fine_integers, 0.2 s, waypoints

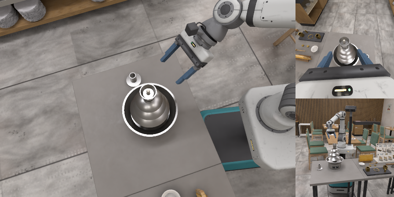R 502 -124 396, 67 30 -68, 42 -91 1, 80. Camera 590 171 999, 0 -33 -95, -99 11 -4
50205,-12447,39566,-26725,-5853,-11724,8036

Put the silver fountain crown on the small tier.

48084,-13423,41166,-26722,-5848,-11684,8036
